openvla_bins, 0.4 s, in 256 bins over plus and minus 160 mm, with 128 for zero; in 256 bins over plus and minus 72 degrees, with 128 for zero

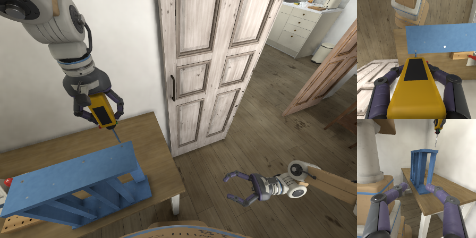R 184 252 530, -100 3 -4, -4 -77 64, 39, tips 0 -27 146, 0 28 146. L -206 -4 413, -1 67 74, -93 27 -26, 34, tips 0 25 145, 0 -26 146. Base. Camera 812, 0 -66 -75

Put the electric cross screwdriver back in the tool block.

128 129 127 128 128 128 78 128 128 128 128 128 128 129 122 120 128 128 128 40 128 128 128 128 128 128 128 128 128
